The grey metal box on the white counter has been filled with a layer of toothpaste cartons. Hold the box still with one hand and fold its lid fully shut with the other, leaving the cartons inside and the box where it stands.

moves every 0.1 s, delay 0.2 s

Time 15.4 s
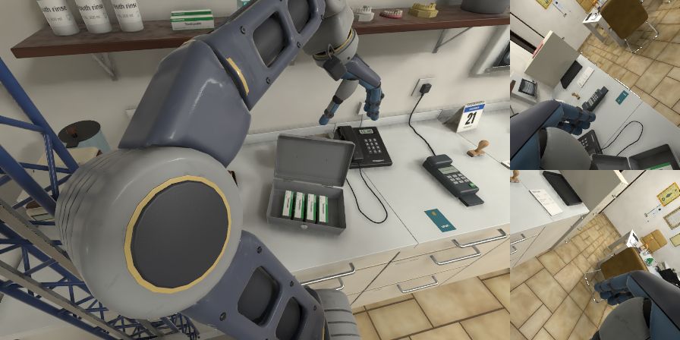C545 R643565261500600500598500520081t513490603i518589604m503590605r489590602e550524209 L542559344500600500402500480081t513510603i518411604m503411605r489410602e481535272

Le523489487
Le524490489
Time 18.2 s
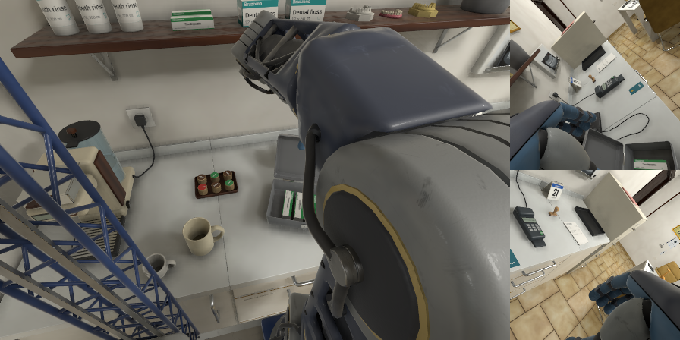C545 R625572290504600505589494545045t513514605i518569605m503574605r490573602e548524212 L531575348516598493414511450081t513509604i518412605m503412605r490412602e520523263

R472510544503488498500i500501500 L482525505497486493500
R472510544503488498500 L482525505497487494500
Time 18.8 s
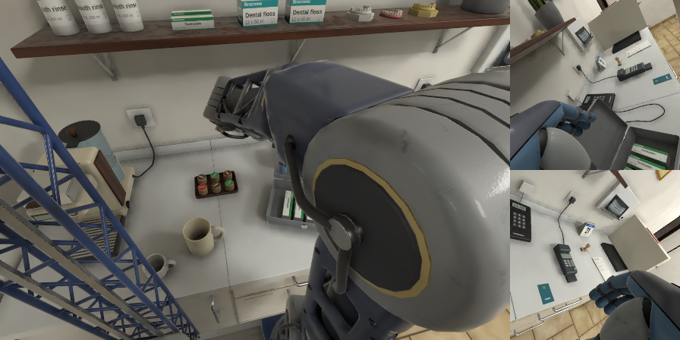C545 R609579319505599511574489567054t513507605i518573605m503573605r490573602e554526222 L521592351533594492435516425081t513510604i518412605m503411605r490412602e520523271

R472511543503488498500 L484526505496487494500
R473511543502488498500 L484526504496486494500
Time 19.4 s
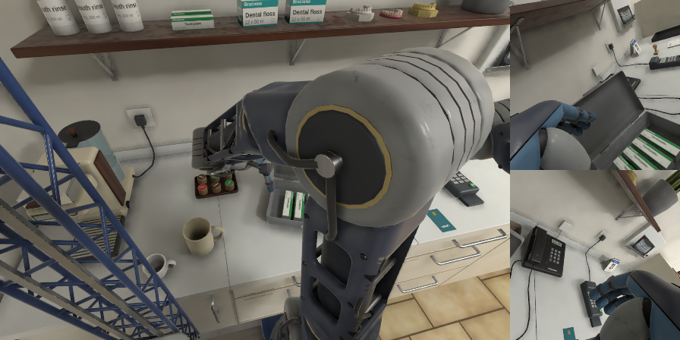C545 R590588350505598518552482584054t513507605i518573605m503573605r490573602e560533238 L511610355549587497466516407081t513510604i518412605m503411605r490412602e519525285

R473512543503488498500 L486527504496486494500
R473513543503488498500 L487527504496486494500
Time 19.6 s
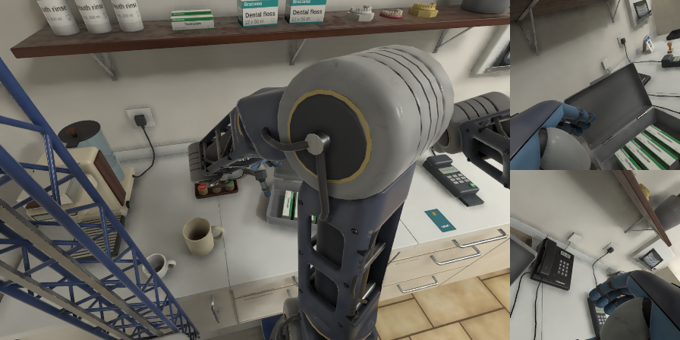C545 R586590357505598519546481587054t513507605i518573605m503573605r490573602e561537245 L509615356553585499474515405081t513510604i518412605m503411605r490412602e518526292

R472513542503488498500 L488528503496487493500
R473513542502489498500 L489528503496487493500e489512527
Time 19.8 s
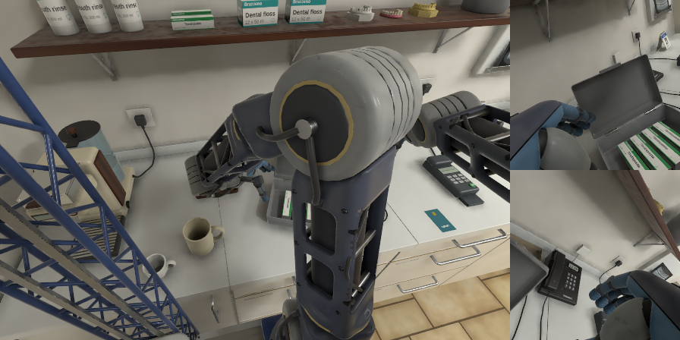C545 R580593367505598521538478590054t513507605i518573605m503573605r490573602e562542253 L506621357557582502485513402081t513510604i518412605m503411605r490412602e517528298

R474514542502489498500 L490528503496486494500
R474515542503488498500 L491529502497486494500
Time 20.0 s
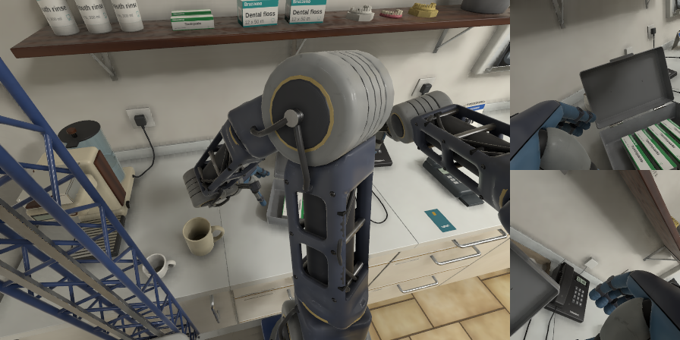C545 R575596377504597523530477593054t513507605i518573605m503573605r490573602e563548260 L504627358561579506496510401081t513510604i518412605m503411605r490412602e514531304

R474516541503488498500 L493529502497487493500
R474518541503488498500 L494529502496486493500
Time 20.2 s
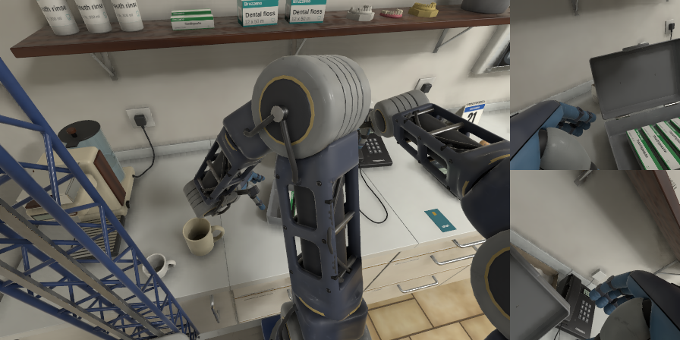C545 R569599386503597525521475595054t513507605i518573605m503573605r490573602e563556268 L503633359563577510507508401081t513510604i518412605m503411605r490412602e512534310

R476519537503489499500 L496528501496487494500
R483519527502492499500 L498522500497490496500
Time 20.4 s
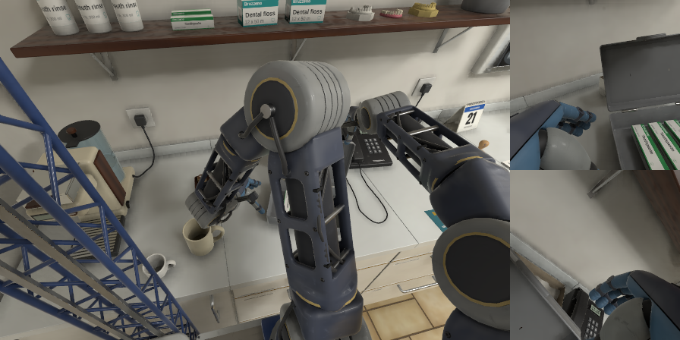C545 R564603395502596527512473596054t513507605i518573605m503573605r490573602e562566276 L501640360566573515517504402081t513510604i518412605m503411605r490412602e510538316

R490515516502495499500 L500515499498493497500
R495507507 L500507499
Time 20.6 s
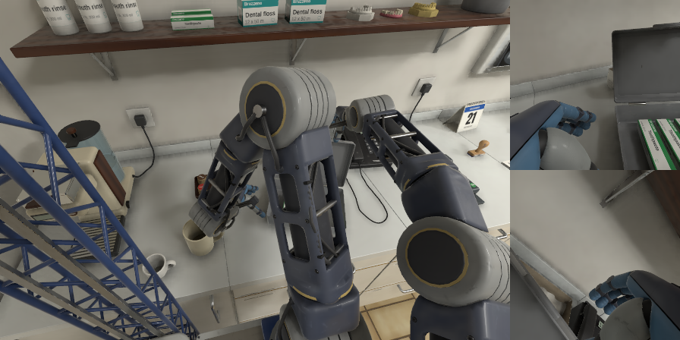C545 R560608402501596528505472596054t513507605i518573605m503573605r490573602e559576282 L501645360567572518525501403081t513510604i518412605m503411605r490412602e509541321

R498501501501499500500
hold
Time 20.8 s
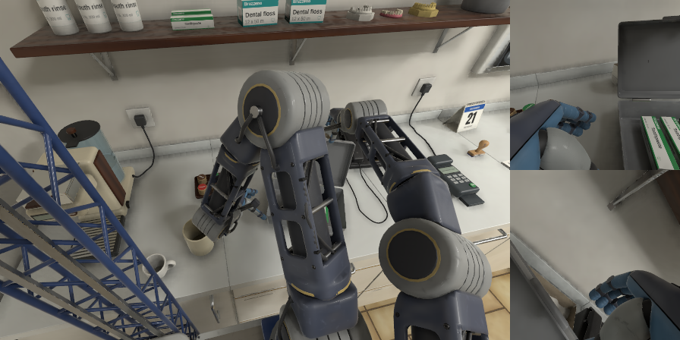C545 R559610404501596529503471596054t513507605i518573605m503573605r490573602e558580284 L501647360568571520528500404081t513510604i518412605m503411605r490412602e508543322

hold
hold
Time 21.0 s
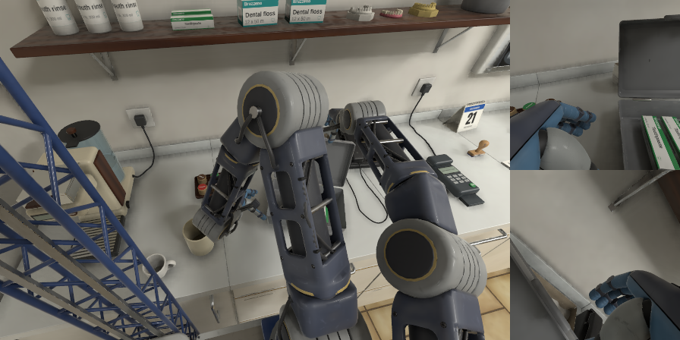C545 R559610404501596529503471596054t513507605i518573605m503573605r490573602e558580284 L501647360568571520528500404081t513510604i518412605m503411605r490412602e508543322

hold
R499498498 L499498498
R499497497
hold
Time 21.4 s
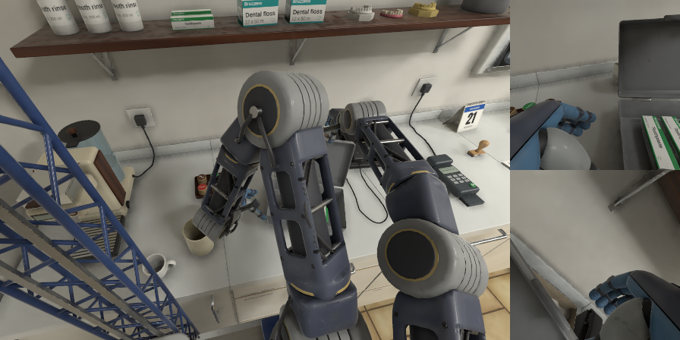C545 R559610404501596529503471596054t513507605i518573605m503573605r490573602e558579284 L501647360568571519528500404081t513510604i518412605m503411605r490412602e508543322

hold
hold
